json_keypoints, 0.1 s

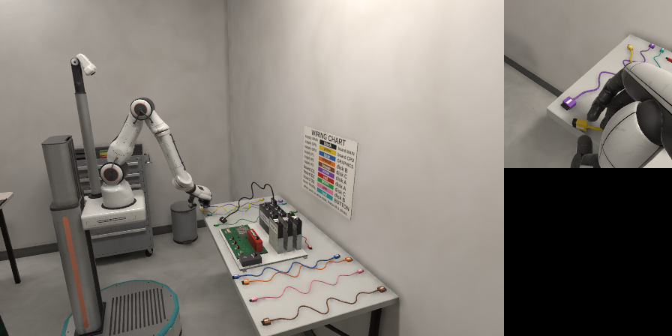R 490 72 48, -7 38 -92, 97 26 3, 12, tips 24 43 155, 25 90 157, 9 62 106, -14 57 94, -30 56 84. Base. Camera 200 -1666 814, 33 90 -29, 94 -34 -1
{"arm": {"points": [498.4, 27.1, 158.7, 474.0, 68.0, 47.4, 505.0, 76.4, 48.3], "thumb": [24.4, 42.6, 155.0], "index": [24.6, 90.3, 156.5], "middle": [9.0, 61.7, 105.6], "ring": [-14.1, 57.1, 93.7], "little": [-30.4, 55.6, 84.5]}, "base": [0.0, 0.0, 0.000]}

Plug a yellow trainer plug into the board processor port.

{"arm": {"points": [501.4, 30.2, 157.7, 477.2, 70.6, 46.2, 508.5, 78.9, 47.1], "thumb": [24.4, 42.4, 155.0], "index": [24.4, 90.5, 156.6], "middle": [8.9, 61.7, 105.8], "ring": [-14.1, 57.3, 93.8], "little": [-30.0, 55.7, 84.6]}}
